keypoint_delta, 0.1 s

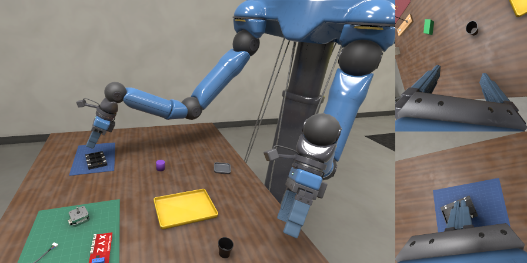R -379 451 790, -46 88 -13, -28 0 96, 2. L 226 407 397, -29 87 -40, 23 48 85, 94. Base. Camera 1372, 2 43 90, 100 -5 0

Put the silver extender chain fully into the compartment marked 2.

R499515486502500497499500505 L500500500 B500500500
